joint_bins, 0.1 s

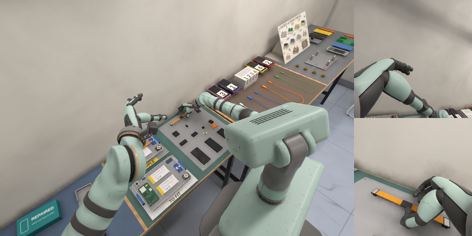R joints 45 45 -23 48 102 -51 14, 648 -359 20, 9 58 -81, 99 -16 0, 18, tips 14 18 91, 14 59 91, 5 37 62. L joints 91 75 -31 127 -116 58 -86, 392 45 563, 7 -93 -37, -97 2 -24, 81, tips 13 10 103, 18 -89 104, 3 -89 105. Torso joints 264. Base. Camera 58 286 942, 48 -49 -73, -76 -64 -7

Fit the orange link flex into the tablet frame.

128 127 128 127 128 129 127 49 128 130 127 128 128 128 128 128 128 128 128 128 128 128 128 128 255 128 128 128 128 128 128 128 128 128 128 128 128 128
